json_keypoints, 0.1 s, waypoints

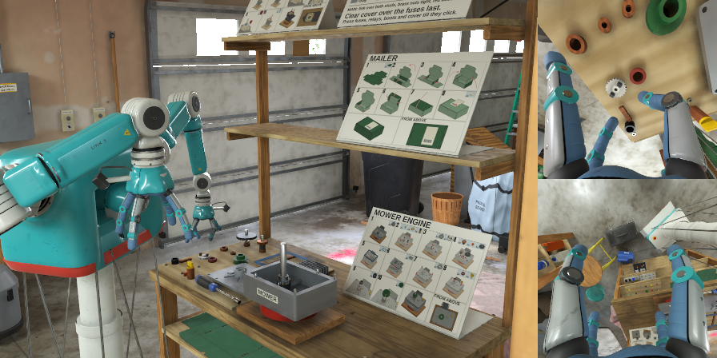R 387 -326 444, 0 1 -100, 0 100 1, 126, tips 0 -73 123, 72 0 123, 0 72 123, -72 0 123. L 40 611 105, 0 -1 -100, 97 -26 0, 42, tips 0 28 123, 93 0 111, 0 -28 123, -97 0 108. Base. Camera 906 -1187 751, -31 93 -21, 95 32 -2
{"right": {"points": [386.7, -326.7, 563.7, 387.2, -398.9, 443.2, 387.3, -252.8, 444.3], "thumb": [0.0, -72.6, 123.2], "index": [72.4, 0.0, 123.3], "middle": [0.0, 72.4, 123.3], "ring": [-72.4, 0.0, 123.3]}, "left": {"points": [39.7, 612.2, 224.7, 70.0, 603.1, 104.8, 9.6, 619.0, 104.6], "thumb": [0.0, 27.9, 122.9], "index": [93.1, 0.0, 111.3], "middle": [0.0, -27.9, 123.1], "ring": [-96.6, 0.0, 108.1]}, "base": [0.0, 0.0, 0.000]}

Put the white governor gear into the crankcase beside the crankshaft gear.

{"right": {"points": [388.2, -325.4, 563.6, 388.0, -398.4, 443.5, 388.2, -252.3, 443.6], "index": [72.3, 0.0, 123.3], "ring": [-72.3, 0.0, 123.3]}, "left": {"points": [24.2, 627.7, 199.5, 54.3, 618.2, 79.5, -6.1, 635.3, 79.4], "thumb": [0.0, 27.3, 122.8], "index": [95.8, 0.0, 108.8], "middle": [0.0, -28.1, 122.6], "ring": [-96.0, 0.0, 108.3]}, "base": [0.3, 0.1, -0.001]}
